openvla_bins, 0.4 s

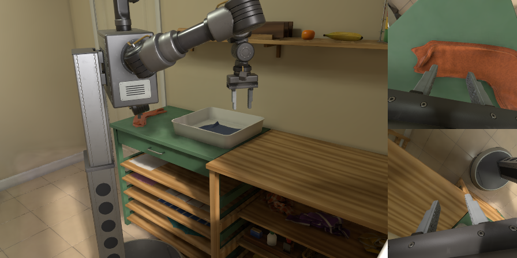R 186 -90 1306, 4 94 34, -99 8 -10, 48. L -354 -91 2216, 2 93 37, 1 -37 93, 56. Base. Camera 704, -4 -94 -34

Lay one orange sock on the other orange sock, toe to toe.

128 128 128 128 128 128 112 131 143 119 122 116 121 129 128 128 128
